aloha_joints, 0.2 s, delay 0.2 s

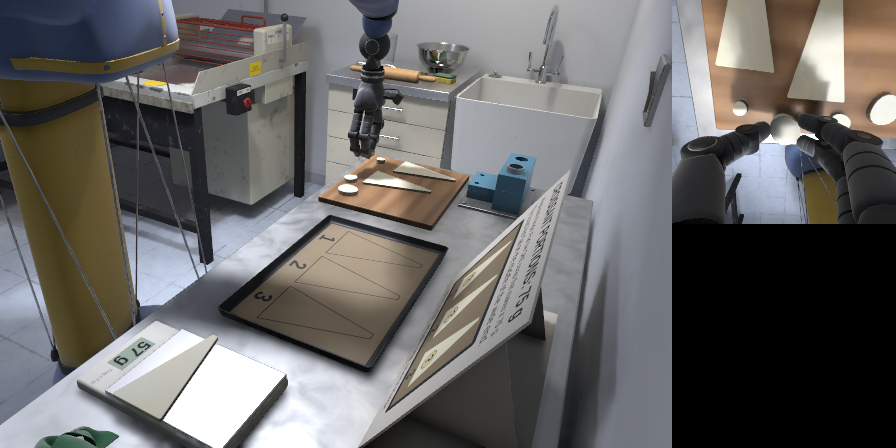R joints 89 7 -109 94 -71 -3 -77, 692 133 81, 0 0 -100, -28 -96 0, 33, tips 0 -28 176, 15 26 178, -15 28 178. Torso joints 849. Camera 839 -1181 549, -15 87 -47, 98 19 4
[1.556, 0.119, -1.905, 1.634, -1.237, -0.045, -1.341, 0.21, 0.000, -0.028, 0.176, 0.015, 0.026, 0.178, -0.015, 0.028, 0.178, 0.849]

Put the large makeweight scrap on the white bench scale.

[1.593, 0.315, -1.911, 1.828, -1.245, -0.067, -1.355, 0.11, 0.000, -0.024, 0.175, 0.015, 0.024, 0.177, -0.015, 0.025, 0.177, 0.850]
